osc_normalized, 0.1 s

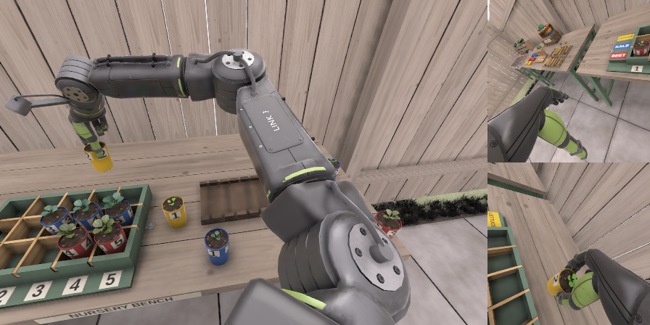R 646 -275 966, 1 1 -100, 98 -21 1, 45, tips 17 17 125, 21 77 126, 4 76 126, -10 40 66, -22 39 60. L 452 328 1038, 1 -1 -100, -100 -9 0, 96, tips 15 12 123, 21 -106 124, 4 -106 125, -13 -107 122, -28 -104 102. Base. Head -59 38. Camera 67 -73 1286, 41 -68 -61, -85 -52 0

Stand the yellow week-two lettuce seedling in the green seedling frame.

[0.037, 0.145, 0.005, -0.008, 0.007, 0.036, 0.36, 0.000, 0.000, 0.000, 0.000, 0.000, 0.000, 0.000, 0.000, 0.000, 0.000, 0.000, 0.000, 0.000, 0.000, 0.000, 0.000, 0.000, 0.000, 0.000, 0.000, 0.000, -1.00, 0.000, 0.000, 0.000, 0.000, 0.000, 0.000, 0.000, 0.000, 0.000, 0.000, 0.000, 0.000, 0.000, 0.000, 0.000, 0.000, 0.000, 0.000, 0.000, 0.000]
